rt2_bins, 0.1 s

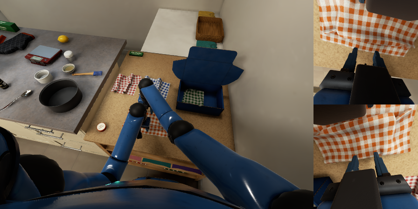R 550 121 52, -9 0 -100, 7 100 0, 44. L 429 130 53, 7 0 -100, -7 -100 0, 45. Base. Head 7 56. Camera 101 9 810, 55 7 -83, 12 -99 0

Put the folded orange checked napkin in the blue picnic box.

0 128 128 125 128 128 128 135 128 128 125 128 128 128 133 128 128 128 128 128
